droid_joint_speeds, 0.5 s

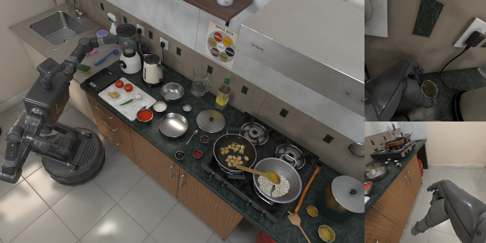R joints -5 65 91 143 104 -101 84, 300 -341 191, 40 58 -71, 82 -57 0, 72, tips 15 -12 123, 15 105 124, 6 44 75, -10 40 66, -22 39 60. L joints 88 90 -69 68 113 -39 44, 565 663 87, 64 -53 -55, -57 -81 11, 47, tips 15 -4 124, 15 -89 126, 6 -43 74, -10 -40 66, -21 -39 60. Torso joints 129. Base. Camera 1058 -1027 1499, -5 60 -80, 99 16 5

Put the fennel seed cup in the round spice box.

[0.00, 0.00, 0.00, 0.00, 0.00, 0.00, 0.00, 0.25, 0.000, 0.000, 0.000, 0.000, 0.000, 0.000, 0.000, 0.000, 0.000, 0.000, 0.000, 0.000, 0.000, 0.000, 0.000, -0.07, -0.14, -0.01, -0.19, 0.30, -0.02, -0.44, 0.50, 0.000, 0.000, 0.000, 0.000, 0.000, 0.000, 0.000, 0.000, 0.000, 0.000, 0.000, 0.000, 0.000, 0.000, 0.000, 0.000, 0.000, 0.000, 0.000]
